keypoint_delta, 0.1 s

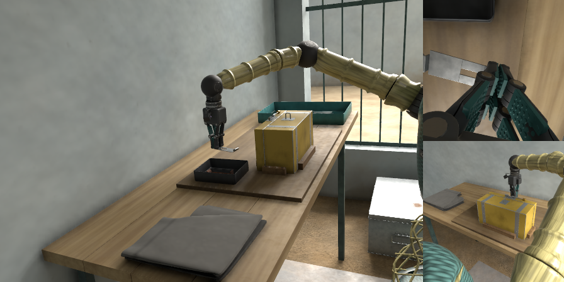R -20 439 1442, -1 100 0, -75 -1 66, 1. Base. Camera 529, -3 28 96, 100 10 0

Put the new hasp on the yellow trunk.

R521478496497499500508500498 B500500500
